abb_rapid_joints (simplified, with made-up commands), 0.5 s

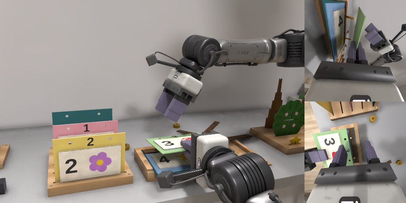R joints 77 48 -83 111 -103 63 9, 535 -153 129, 28 38 -88, 81 -59 0, 50. L joints -4 -9 -35 119 1 -39 80, 435 -89 85, 80 -58 -13, 11 -7 99, 4. Torso joints 360. Base. Camera 212 406 343, 53 -80 -28, -83 -56 4
T_ROB_R: MoveAbsJ [77.2,48.2,-82.7,110.9,-103.1,62.8,9.3], v10, fine, tool0;
T_ROB_R: g_MoveTo 49.8;
T_ROB_L: MoveAbsJ [-4.2,-8.9,-34.6,119.3,0.6,-38.6,80.0], v10, fine, tool0;
T_ROB_L: g_MoveTo 4.0;
Set_torso [359.9];
Set_base [0.0,0.0,0.0];

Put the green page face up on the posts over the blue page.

T_ROB_L: MoveAbsJ [-2.6,-9.3,-34.4,117.3,1.4,-38.2,79.9], v30, fine, tool0;
T_ROB_L: g_MoveTo 0.0;
